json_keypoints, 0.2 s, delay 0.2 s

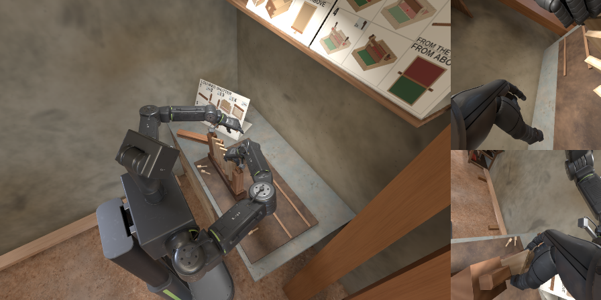R 430 215 268, 9 8 -99, -59 81 2, 32, tips 13 9 105, 13 68 106, 5 38 53, -9 36 47, -19 35 43. L 541 370 289, 32 11 -94, -71 69 -16, 42, tips 12 -2 105, 12 -76 106, 5 -36 62, -8 -34 56, -18 -33 50. Base. Camera 112 -436 1278, 25 57 -78, 88 -46 -5
{"right": {"points": [419.2, 205.1, 387.1, 444.8, 194.2, 267.5, 414.5, 235.9, 268.3], "thumb": [12.8, 8.7, 104.7], "index": [13.1, 68.0, 105.7], "middle": [5.2, 37.8, 52.9], "ring": [-8.9, 35.6, 47.2], "little": [-18.6, 35.4, 42.7]}, "left": {"points": [502.9, 356.8, 401.6, 519.3, 390.9, 283.6, 563.0, 348.4, 293.6], "thumb": [12.4, -1.8, 104.7], "index": [12.3, -76.1, 105.6], "middle": [5.4, -36.2, 61.9], "ring": [-8.0, -33.9, 55.7], "little": [-17.6, -32.6, 49.7]}, "base": [0.0, 0.0, 0.000]}

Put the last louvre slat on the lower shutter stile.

{"right": {"points": [419.8, 205.2, 386.5, 447.3, 191.6, 266.9, 412.9, 239.0, 267.9], "thumb": [12.4, 3.1, 104.6], "index": [12.7, 73.8, 105.7], "middle": [5.2, 37.3, 53.5], "ring": [-9.0, 35.8, 47.2], "little": [-18.1, 35.0, 42.6]}, "left": {"points": [503.3, 357.1, 401.5, 519.6, 391.2, 283.5, 563.4, 348.7, 293.5], "thumb": [12.4, -1.9, 104.8], "index": [12.4, -76.3, 105.6], "middle": [5.4, -36.5, 61.5], "ring": [-8.1, -33.9, 55.3], "little": [-17.4, -32.5, 49.6]}, "base": [0.0, -0.1, 0.000]}
